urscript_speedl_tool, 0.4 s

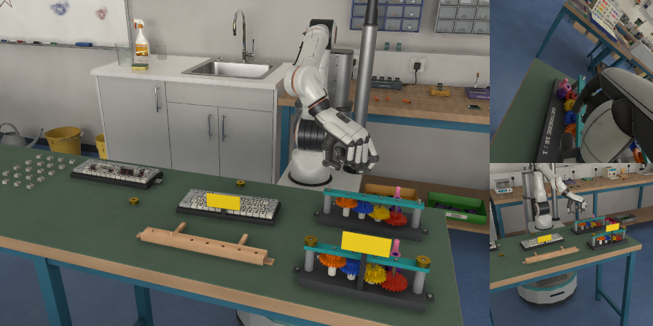R 291 535 1105, 4 100 -6, 85 -6 -52, 25, tips 23 34 155, 24 99 156, 9 62 105, -14 58 92, -31 55 83. Base. Camera 1513, 0 41 91, 100 0 0

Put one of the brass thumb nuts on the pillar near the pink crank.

speedl(in_tool([-0.015, -0.237, 0.047, 0.02, 0.01, 0.27]), a=5)
rq_move(212)
set_thumb([0.000, 0.000, 0.000])
set_index([0.000, -0.003, 0.000])
set_middle([0.000, 0.000, 0.000])
set_ring([0.000, -0.001, 0.003])
set_little([0.000, 0.000, 0.000])
set_base([0.000, 0.000, 0.000])
